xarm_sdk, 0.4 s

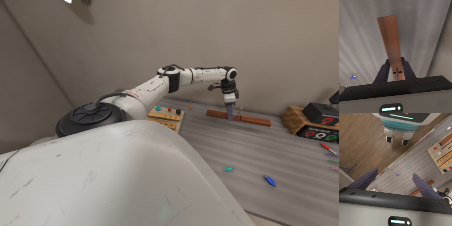R 373 7 475, 0 0 -100, 0 100 0, 128. L 641 383 85, 26 -22 -94, 66 75 1, 40. Base. Head 65 40. Camera 106 77 529, 32 69 -64, 91 -42 0
right.set_servo_cartesian([372.5, 7.0, 474.5, 180.0, 0.0, -180.0])
right.set_gripper_position(850)
left.set_servo_cartesian([641.4, 382.8, 84.6, 179.7, 19.8, 138.5])
left.set_gripper_position(262)
base.move(0.0, 0.0, 0.0)
head.move(65.1, 40.1)

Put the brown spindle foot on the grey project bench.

right.set_servo_cartesian([372.4, 7.1, 474.4, 180.0, 0.0, -180.0])
left.set_servo_cartesian([641.0, 382.4, 104.9, 179.9, 19.9, 138.5])
left.set_gripper_position(195)
